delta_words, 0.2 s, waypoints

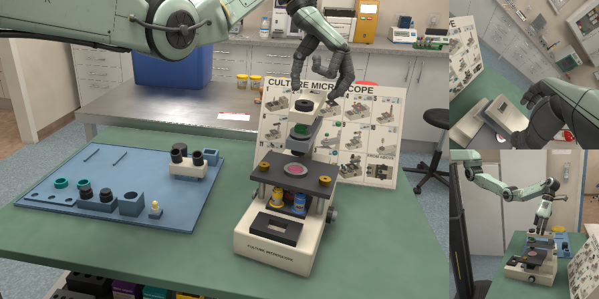R 207 227 763, -18 97 -16, 91 10 -40, 63, tips 19 15 148, 31 97 150, 8 97 150, -13 48 80. Camera 561, 1 45 89, 100 -3 0

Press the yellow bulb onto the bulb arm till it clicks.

R up 11 tipaway 0t500500500i500500500m500500500r500500500
